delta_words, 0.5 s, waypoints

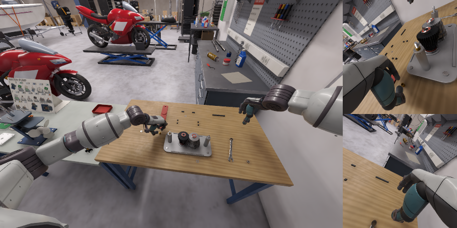R 439 491 484, 1 100 0, 29 -1 96, 68, tips 21 13 153, 34 102 155, 9 102 154. L -85 648 489, 1 100 1, -75 1 -66, 9, tips 24 -37 133, 26 -80 136, 9 -54 93. Base. Camera 670, 0 70 72, 100 0 0

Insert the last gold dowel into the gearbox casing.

R right 0 open 1t500500500i500500500m500500500 L right 3 down 25 near 3 tipaway 0 close 1t500500500i500500500m500500500 B500500500
